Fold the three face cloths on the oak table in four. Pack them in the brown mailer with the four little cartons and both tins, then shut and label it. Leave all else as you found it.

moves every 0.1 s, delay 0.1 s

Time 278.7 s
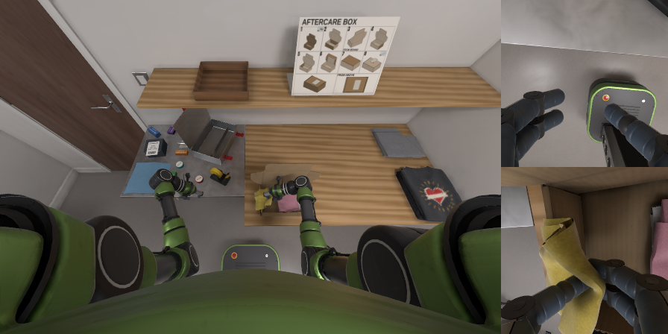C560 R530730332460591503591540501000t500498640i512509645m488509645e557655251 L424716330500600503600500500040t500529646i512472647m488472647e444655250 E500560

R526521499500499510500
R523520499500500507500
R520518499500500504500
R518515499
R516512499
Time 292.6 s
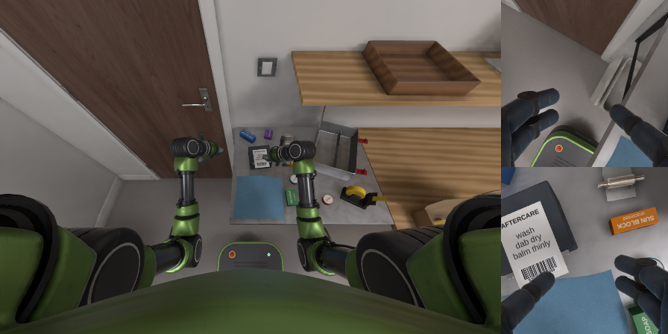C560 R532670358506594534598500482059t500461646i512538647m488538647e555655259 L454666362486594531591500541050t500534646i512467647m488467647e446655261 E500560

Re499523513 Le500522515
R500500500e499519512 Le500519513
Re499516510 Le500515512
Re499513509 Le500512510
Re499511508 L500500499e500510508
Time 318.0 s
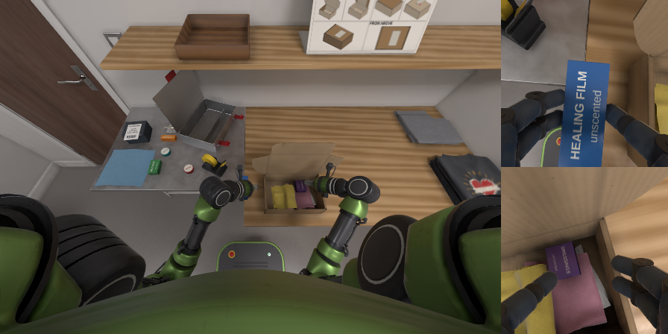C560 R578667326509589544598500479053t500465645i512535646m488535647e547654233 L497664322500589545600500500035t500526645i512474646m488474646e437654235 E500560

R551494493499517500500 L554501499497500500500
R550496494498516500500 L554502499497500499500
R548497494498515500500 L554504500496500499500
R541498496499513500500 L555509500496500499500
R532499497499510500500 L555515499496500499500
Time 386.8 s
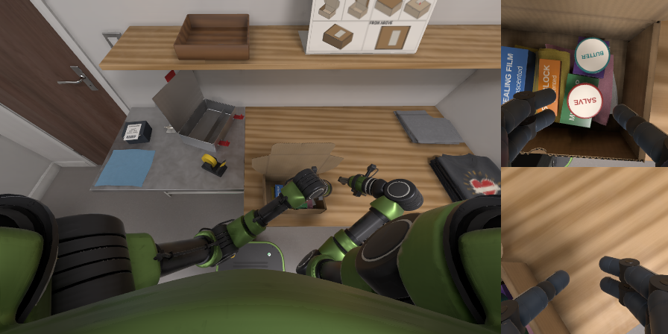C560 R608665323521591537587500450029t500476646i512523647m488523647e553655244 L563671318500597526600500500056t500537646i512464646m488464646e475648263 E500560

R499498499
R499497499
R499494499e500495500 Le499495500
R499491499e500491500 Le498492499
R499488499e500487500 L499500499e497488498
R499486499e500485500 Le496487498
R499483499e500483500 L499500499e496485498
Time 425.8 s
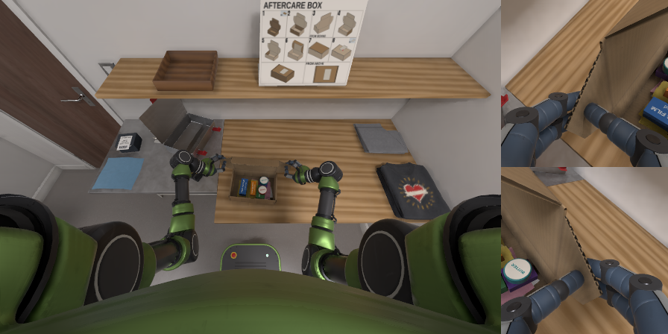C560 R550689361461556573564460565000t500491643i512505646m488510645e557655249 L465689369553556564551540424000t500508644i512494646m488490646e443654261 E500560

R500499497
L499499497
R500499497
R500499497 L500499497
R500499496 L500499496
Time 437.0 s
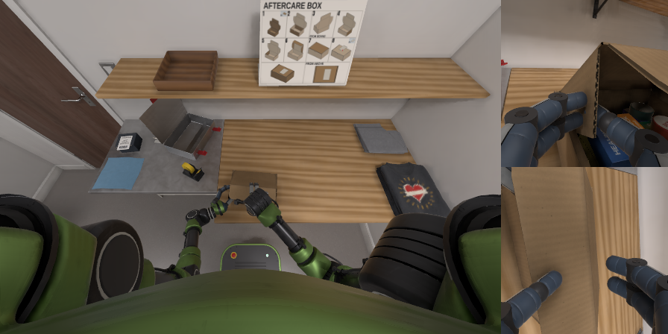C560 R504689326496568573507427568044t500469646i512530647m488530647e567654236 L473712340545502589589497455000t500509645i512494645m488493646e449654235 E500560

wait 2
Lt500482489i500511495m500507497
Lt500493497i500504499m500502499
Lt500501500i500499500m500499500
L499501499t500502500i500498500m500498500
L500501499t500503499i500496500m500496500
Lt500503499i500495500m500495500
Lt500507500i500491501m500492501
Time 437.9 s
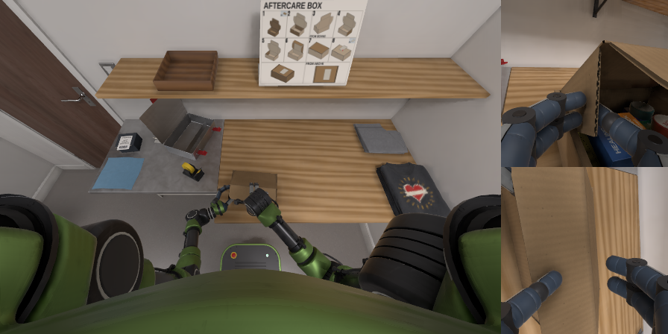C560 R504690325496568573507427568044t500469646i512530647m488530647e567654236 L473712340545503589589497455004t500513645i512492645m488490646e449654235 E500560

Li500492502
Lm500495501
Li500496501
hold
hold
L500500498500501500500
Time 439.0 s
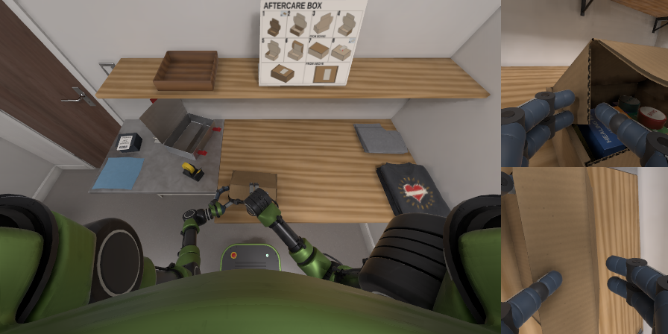C560 R504690326496568573507427568044t500469646i512530647m488530647e567654236 L473712335555503583584497445020t500519645i512482646m488482647e449654237 E500560

L474488498495514508500
L471485505492510512500
L474484509489506513500
L484486514486502512500
L493489518483499509500
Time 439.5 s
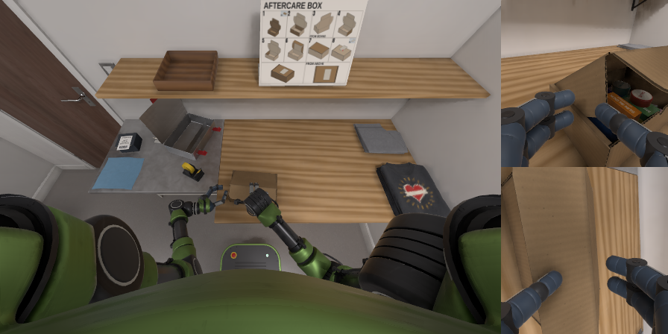C560 R504690325496568573507427568044t500469646i512530647m488530647e567654236 L463707336567519572573501432020t500519645i512482646m488482647e449655241 E500560

L500491522482496508500
L503492526482496507500
Rt500500499 L504493528482495507500
L504494530482496507500
L505496529481495507500
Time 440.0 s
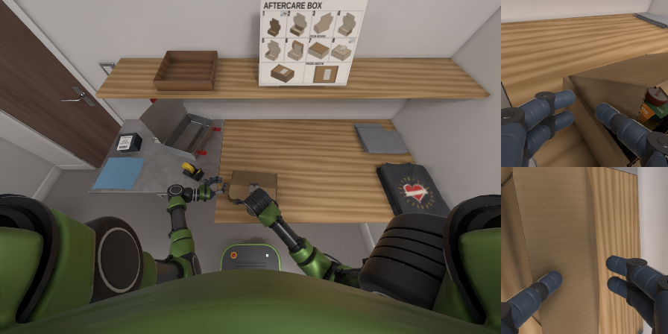C560 R504690325496568573507427568043t500469645i512530647m488530647e567654236 L463705348558549565577491437020t500519645i512482646m488482647e447655245 E500560

L506496529482495507500
Rt500499501 L510497528482495507500
L514498529482494507500
L520501530482494507500
L525502531482493508500
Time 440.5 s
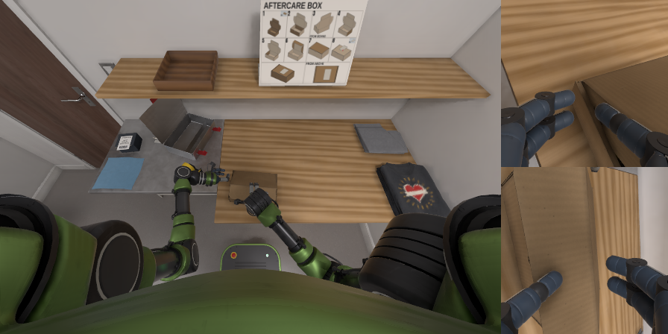C560 R504690325496568573507427568043t500469646i512530647m488530647e567654236 L468705361547571552584483448020t500519645i512482646m488482647e444654257 E500560

L531503531483493508500
L535504530483493508500
L537506527483493507500
L539507523482493507500
Rt500499500 L540508516483494507500
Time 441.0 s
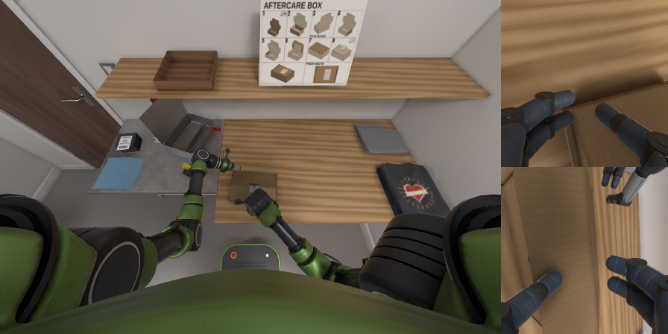C560 R504690325496568573507427568044t500469646i512530647m488530647e567654235 L480707372534586537590482460020t500519645i512482646m488482647e445652271 E500560

L541509511483495506500
L545513506484497505500
L549517504485499505500
L548523502486500504500
L541527500487500504500
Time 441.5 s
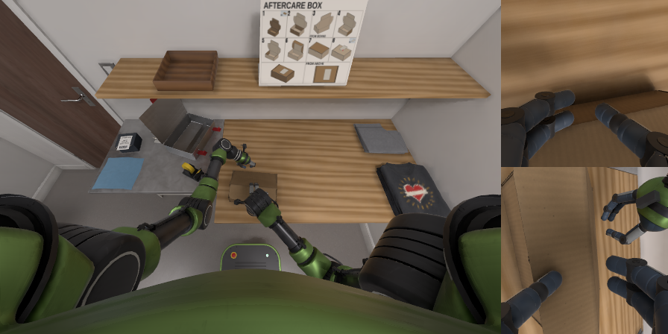C560 R504690325496568573507427568044t500469646i512530647m488530647e567654235 L500714376524596515593481470020t500519645i512482646m488482647e453645288 E500560

L526526496491500503500
L512521492495500502500
L502513492
hold
hold
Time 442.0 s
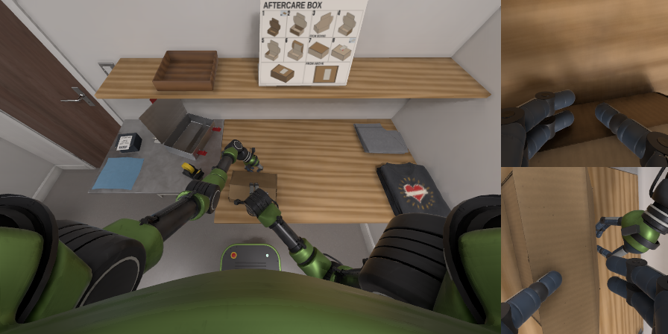C560 R504690325496568573507427568044t500469646i512530647m488530647e567654235 L508723374521598505594481472020t500519645i512482646m488482647e460637300 E500560

hold
hold
R500502500
R500506501t500501500
R500511502
R500514503
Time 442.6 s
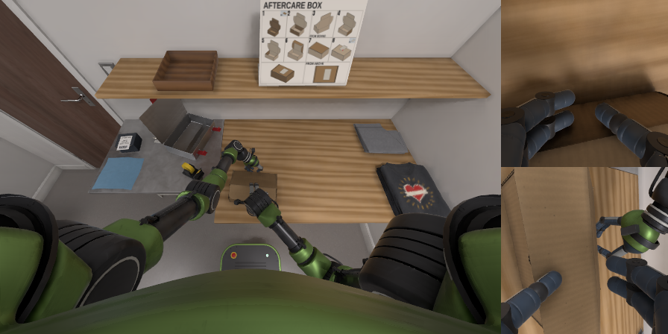C560 R504691325496568573507427568044t500469645i512530647m488530647e567654235 L508724374521598505594481472020t500519645i512482646m488482647e460637300 E500560

R500516505
R501517506t500499500
R501517508t500498500
R501516509
R501514510t500497501
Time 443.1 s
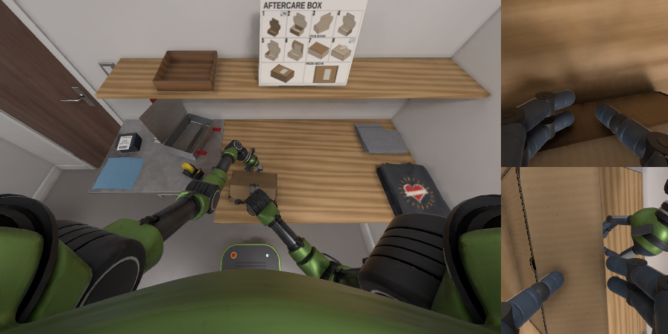C560 R504697328496568573507427568042t500471645i512530647m488530647e566654236 L508724374521598505594481472020t500519645i512482646m488482647e460637300 E500560

R501512511
R501510511
R501509509 L500500499
R500506506t500499500
hold
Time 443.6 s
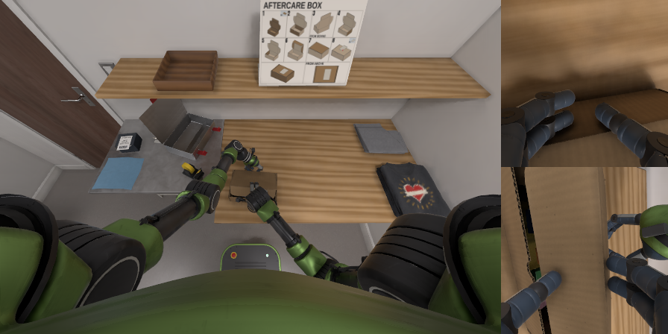C560 R505702332496568573507427568045t500468646i512530647m488530647e563654237 L508723374521598505594481472020t500519645i512482646m488482647e460637300 E500560

R500501501
hold
hold
Rt500501500
Lm500499499
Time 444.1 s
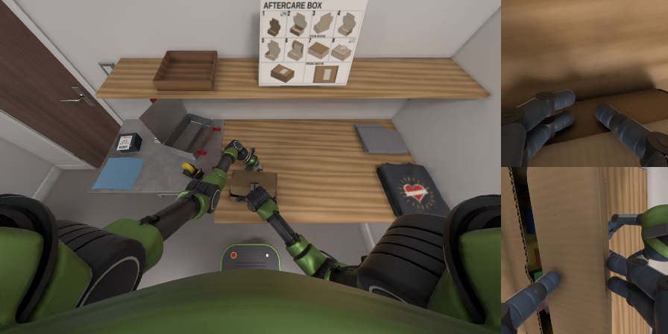C560 R505703333496568573507427568045t500468646i512530647m488530647e563654238 L508724374521598505594481472020t500519645i512482646m488482647e460636300 E500560

hold
R500503499502500499500
R500506499505500499500t500501500
R500509497507500499500t500501500
R500511497508500499500t500501500
R500513496509500499500t500501500 Lm500500501
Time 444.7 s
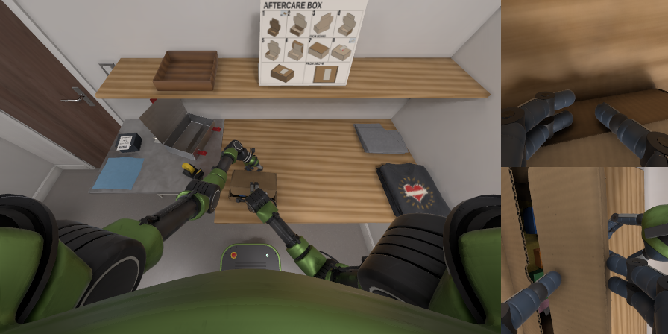C560 R505705333497564577506424564045t500468645i512530647m488530647e565654236 L508724374521598505594481472020t500519645i512482646m488482646e460637300 E500560

R500514495510500499500
R500514495510500499500m500499500 Lt500500501
R500513496509500500500
R500508497506500500500t500501501
hold
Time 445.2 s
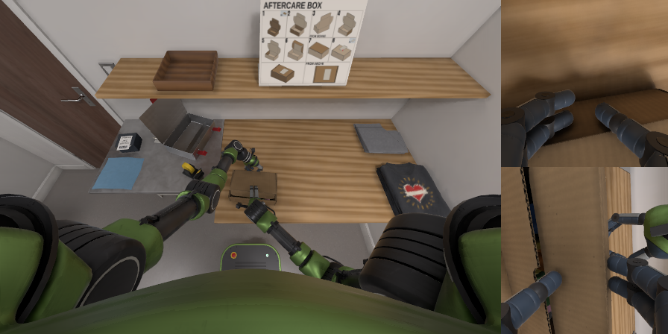C560 R505711331498554584505416554045t500469645i512530647m488531647e569653234 L508724374521598505594481472020t500519646i512482646m488482647e460636300 E500560

Ri500499499
Rt500501500 Lt500500499
Rm500498499
R500500500499500500500
R500499498494501500500
R499498496488501500500
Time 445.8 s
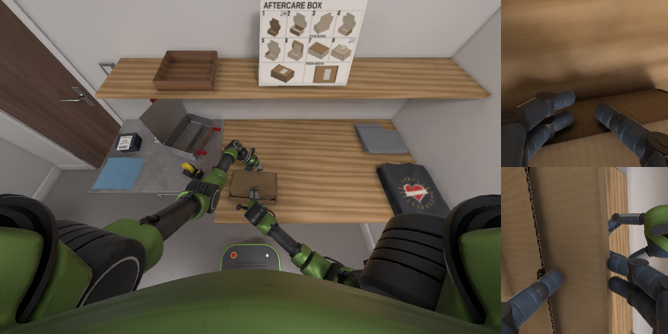C560 R505711331498553585505415553044t500469646i512530646m488531647e569653234 L508724374521598505594481472020t500519645i512482646m488482647e460636300 E500560

R499498495483501501500
R499500496480501501500i500498500m500497500
R499502496479501501500t500501499m500496500
R499505495479501500500
R499507495481502500500t500499500m500496500
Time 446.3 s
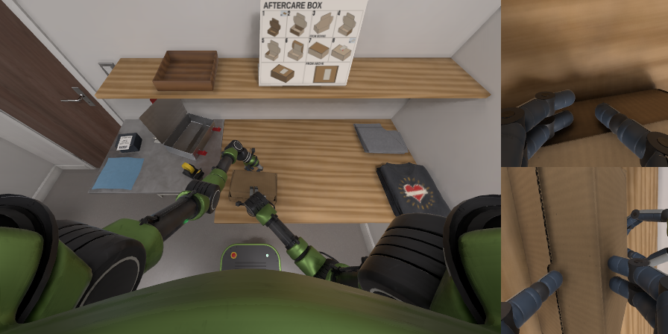C560 R504711329498574568507433574044t500470645i512531646m488531647e562654239 L508724374521598505594481472020t500519645i512482646m488482647e460637300 E500560

R499509495483502499500i500498500m500495499
R499510496486502499500
R499511496489501498500
R499512497492501498500 Lt500500501
R499512497495501499500
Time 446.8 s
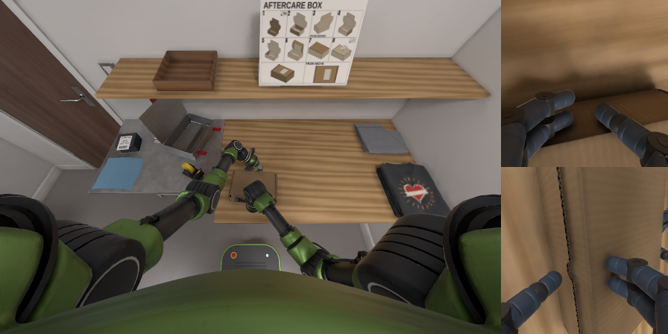C560 R504715327500586551508449586044t500469646i512530646m488531646e557655244 L508724374521598505594481472020t500519645i512482646m488482647e460637300 E500560

R500510498i500499501
R500509498m500496500
R500507498
R500506499i500499500
Lt500500499
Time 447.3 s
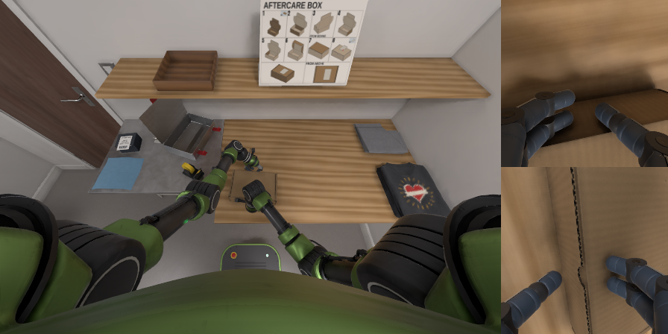C560 R504720326502588547509453588044t500469646i512530647m488529647e556655246 L508724374521598505594481472020t500519646i512482646m488482647e460637300 E500560

hold
Lm500501499
Ri500500499
Ri500501500
Ri500501500
R500498499i500501500
R500495499m500498500
R500490499 Lm500500501
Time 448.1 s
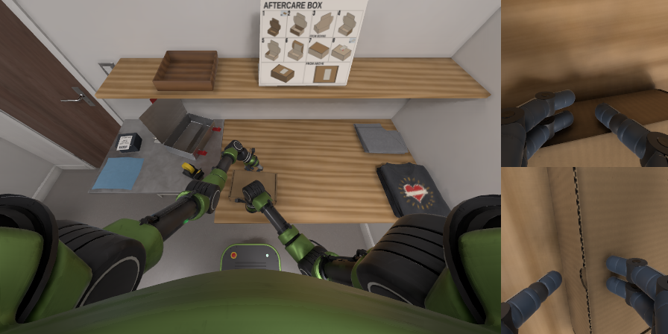C560 R504720326502588547509453588043t500469646i512530647m488528646e556655246 L508724374521598505594481472020t500519645i512482646m488482646e460637300 E500560

R501485499m500501500
R502480499m500502500
R502478499
R502483499m500502500
hold
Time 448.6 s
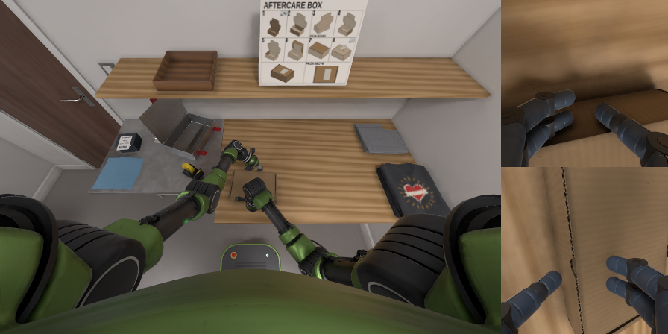C560 R505713326501588547509453588044t500469646i512530647m488529647e556655246 L508724374521598505594481472020t500519645i512482646m488482647e460637300 E500560

hold
Lm500500499
hold
L500497499
R501497500499503501500 L499486500
R504494501499507502500t500501500i500499500m500499500 L499474502
R507491503498511503500 L497465502502502501500
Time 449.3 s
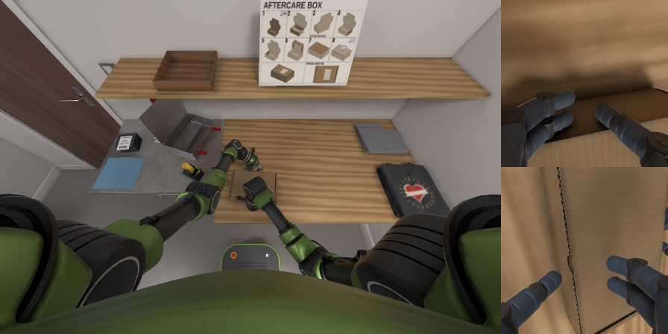C560 R505711327502589546512454588044t500469646i512530647m488530647e556655246 L508720374521598505594481472020t500519645i512482646m488482646e459638298 E500560

R509489503497513504500 L496463502503504502500
R510488504497514505500t500501500 L493467499506508504500
R511488504497515506500 L490471498508512506500t500501500i500499500
R511489504497515506500t500501500i500499500m500499500 L486476496510514507500
R511489504497515505500 L483478496511514508500
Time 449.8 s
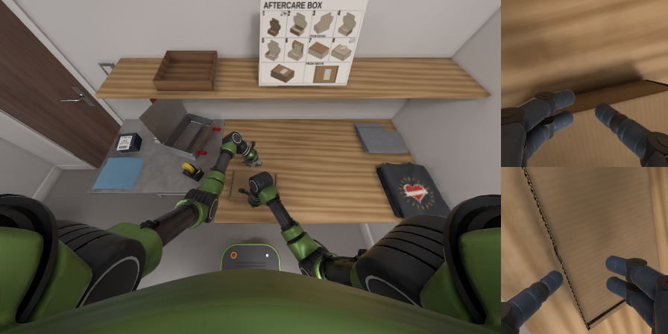C560 R510707328505591541534460585042t500470646i512529647m488529647e556655246 L504706375516598512591490459021t500520645i512481646m488482646e458642292 E500560

R512489504497515505500t500504499i500497499m500497499 L480481495511514508500
R512489505497516505500t500501500i500499500m500499500 L478483495511514508500m500499500
R513490505497516505500t500504499i500497499m500497499 L475484495510515508500
R512491505497515505500t500500501i500500501m500501500 L473486494510515508500
R513491505497515505500m500500501 L471487494510515508500
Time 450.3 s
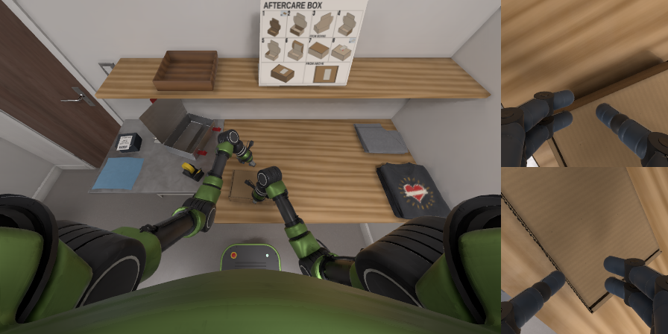C560 R515703331506593536554466577037t500473645i512527646m488527646e556655246 L495699374509597524581507441022t500520645i512481647m488481646e456645287 E500560

R513492505497515505500t500500501 L470489493511514508500t500501500i500499500m500499500
R514492505497515505500i500499500m500499501 L469490494511514508500
R514493505497515506500m500498500 L469492494511514508500
R514493505497516506500 L468493494511514508500
R514494505497516505500i500499500 L468494494511513509500t500501500i500499500m500499500
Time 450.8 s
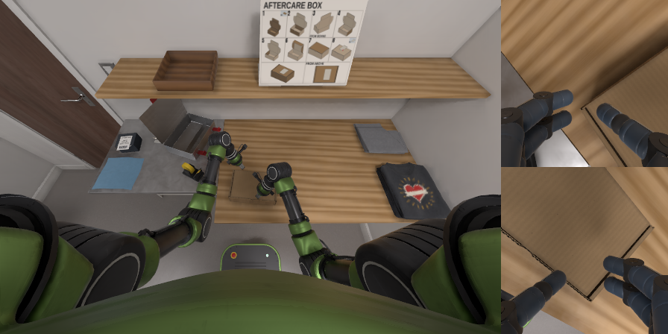C560 R521700333506595530573476564036t500473646i512527647m488526647e556655246 L482695372505592539564527428023t500521645i512480647m488480646e452649279 E500560

R515494505497515505500i500499500 L467495494512511510500
R516494506497515505500i500498500m500499500 L466495494513509511500
R516494506497515505500i500499500 L465496493515507511500
R516495506497515505500t500501500i500499500 L463496493515507511500t500501500i500499500m500499500
R516495506497515505500 L461496493515506511500
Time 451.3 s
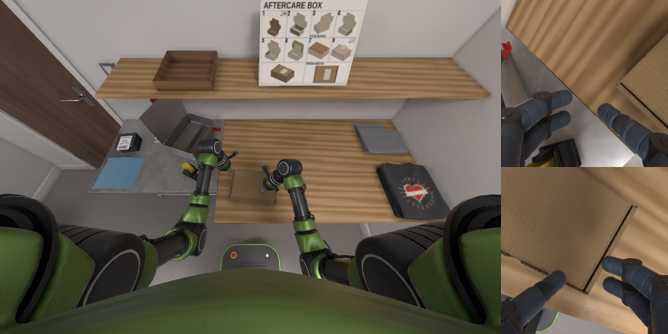C560 R528697336504597523588486544035t500473646i512525647m488525647e556655247 L465693370499582558546552428025t500522645i512479647m488479646e448653265 E500560

R517495506497515505500i500499500m500499500 L459496494515507511500
R518495507496515505500 L456497494515506511500
R518495507496516505500t500501500 L455498493515507511500t500501500i500499500m500499500
R518496507497516505500 L453498493515507511500
R518496507497515505500i500499500m500499500 L452498493515507511500
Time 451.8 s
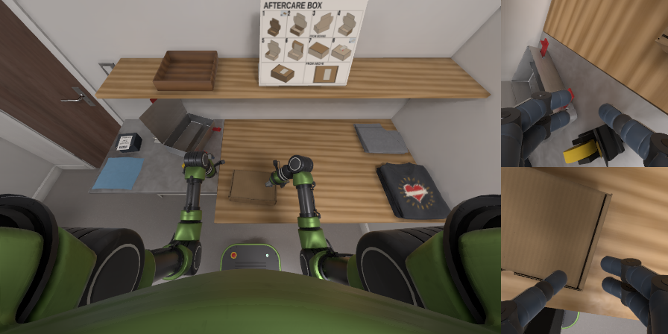C560 R535695339501598517597494525033t500474646i512524647m488524647e556655249 L448691368494568573531571436027t500523645i512478647m488478646e446655255 E500560

R519497507497515505500 L450498493516506511500
R519497507497515505500t500501500m500499500 L449499493516506511500i500499500m500499500
R520497507497515505500 L447500493516506511500
R519497507497515505500 L447500493515506511500
R517498506498513504500 L454500493512505510500
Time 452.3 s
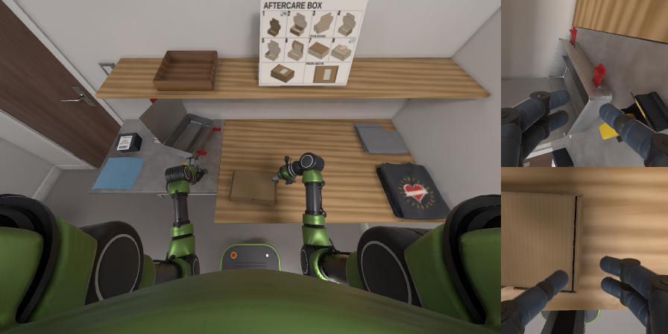C560 R544694343496599512600504500031t500476646i512524647m488523647e557655251 L423690366494546589510589455029t500523645i512477647m488477646e447655241 E500560

R513499504498510504500 L464500494510504508500
R508499502499506502500 L479499497
L490500498
hold
hold
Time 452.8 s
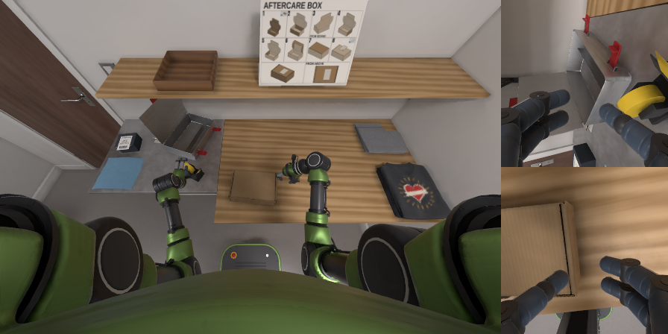C560 R547694344494599511599507491031t500476646i512524647m488523647e557655252 L414690365494537593502593463029t500523645i512477647m488477646e449655240 E500560

hold
R500500499
B500505500
B501513500
B503522500
B504530500
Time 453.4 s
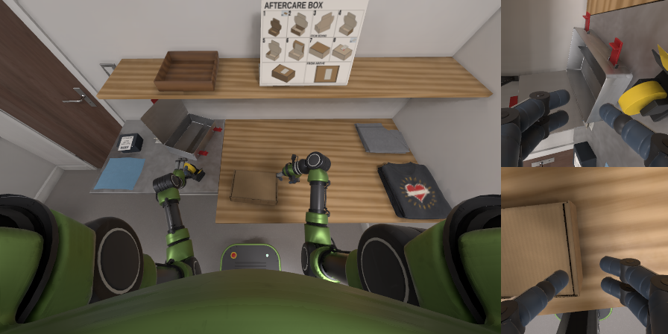C560 R546694344494599511599507491031t500476646i512524647m488523647e555655253 L413690365494537593502593463029t500523645i512477647m488477646e446655240 E500560

B504539500
B504546500
B505552500
B506557500
B506562500
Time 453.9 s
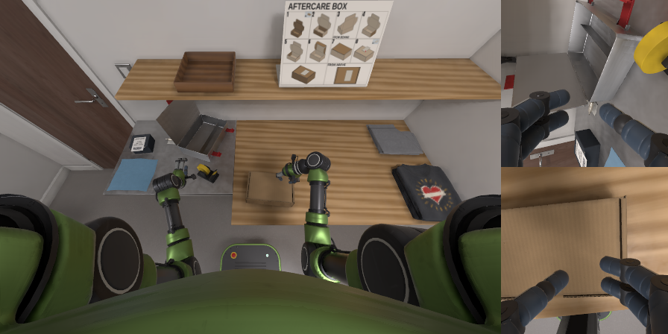C560 R547694344494599511599507491031t500476646i512524647m488523647e560655252 L413690365494537593502593463029t500523645i512477647m488477646e451655239 E500560

B506564500
B507565500
B507566500
B507565499
B506562499
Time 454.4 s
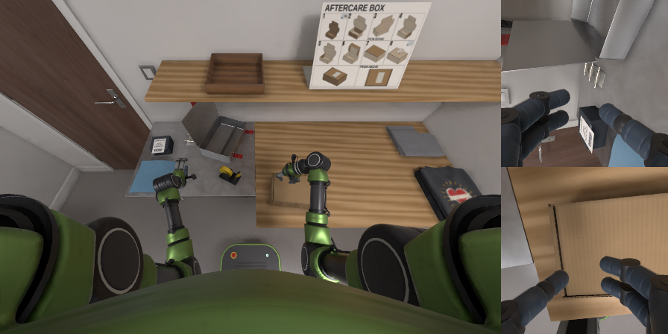C560 R547694344494599511599507491031t500476646i512524647m488523647e561655252 L414691365494538593502593463029t500523645i512477647m488477646e452655239 E500560

B506558500
B505554500
B505548500
B504541500
B504533500
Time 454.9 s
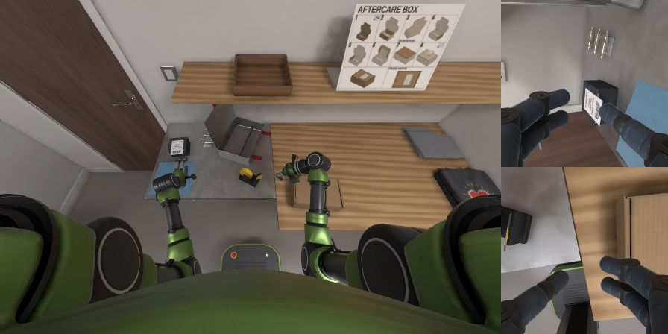C560 R548694344494599511599507491031t500476646i512524647m488523647e560655252 L414691365494537593503593463029t500523645i512477647m488477646e452655239 E500560

B503524500
L503498499 B502515500
B500507500
hold
hold
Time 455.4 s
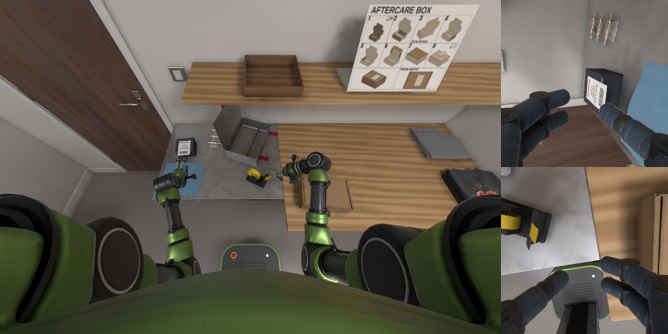C560 R548694344494599511599507491031t500476646i512524647m488523647e558655252 L415691365494538593502593463029t500523645i512477647m488477646e450655239 E500560

hold
hold
hold
L493507502502500500500
L487514505503499500500
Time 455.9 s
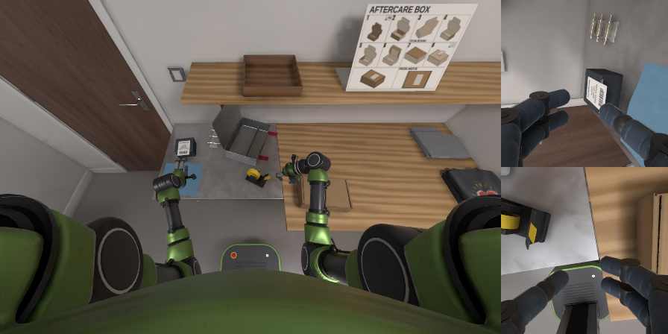C560 R547694344494599511599507491031t500476646i512524647m488523647e557655252 L414691365494537593502593463029t500523645i512477647m488477646e449655240 E500560

L480522510505499501500
L475526515506498501500
L474530518507498501500
L475530520507498500500
L478530521507498500500
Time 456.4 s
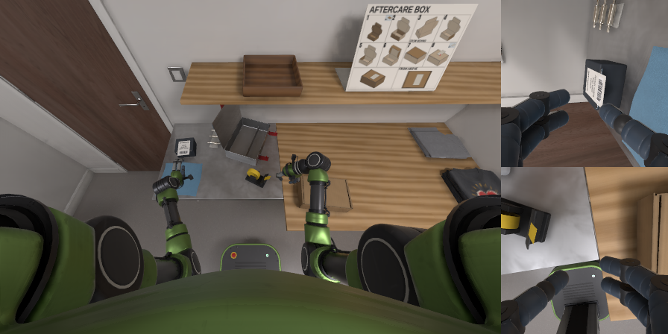C560 R547694344494599511599507491031t500476646i512524647m488523647e557655252 L404701371492529595502596471029t500523645i512477647m488477646e446655246 E500560

L481529523507498501500
L484529525507498501500
L487528526506498501500
L489527529505498501500
L491526530505498500500
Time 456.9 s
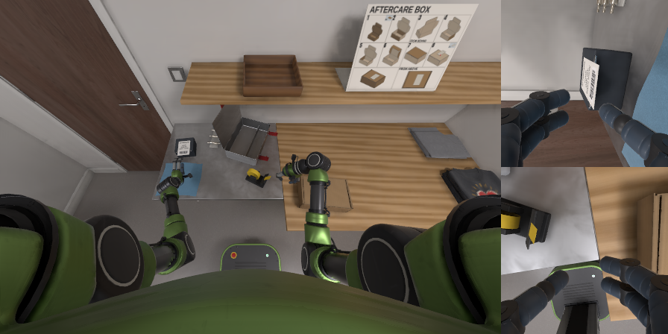C560 R547694344494599511599507491031t500476646i512524647m488523647e557655252 L396715384489518598502598482029t500523645i512477647m488477646e438653262 E500560

L493521527504498500500
L495516521503499500500
L498508512
L499503505
hold
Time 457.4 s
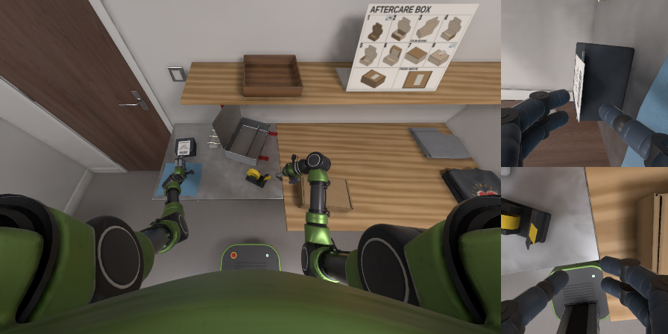C560 R547694344494599511599507491031t500476646i512524647m488523647e557655251 L394722392488514598502599486029t500523645i512477647m488477646e432650274 E500560

hold
hold
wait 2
L501499499
L502499499
hold
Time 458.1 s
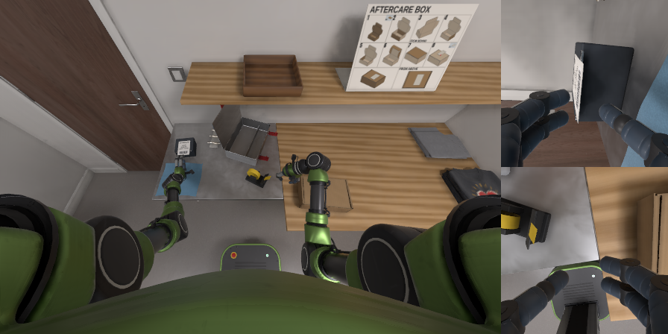C560 R547694344494599511599507491031t500476646i512524647m488523647e557655252 L394722393488514598502599486029t500523645i512477647m488477646e432649275 E500560

hold
hold
L500499506i500501500
L499499512501500500500t500497499i500503499m500502499
L499499517t500497500i500504500m500503500
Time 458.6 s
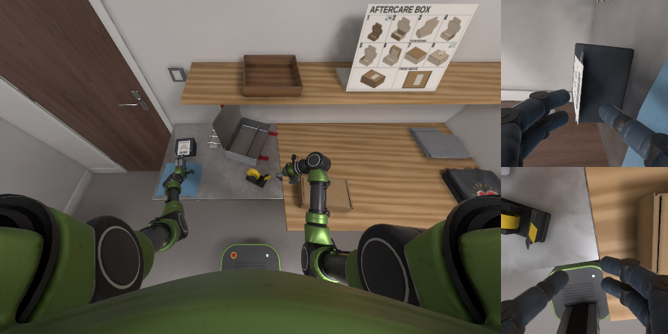C560 R547694344494599511599507491031t500476646i512524647m488523647e557655252 L394722395488514598502599486028t500523645i512478647m488477646e431648277 E500560

L499499518i500502500m500501500
L499499517501500501500t500495499i500504499m500504500
L498498516t500499500i500501500m500501500
L499498510t500497499i500503499m500503499
L499498505t500499501i500502501m500502501
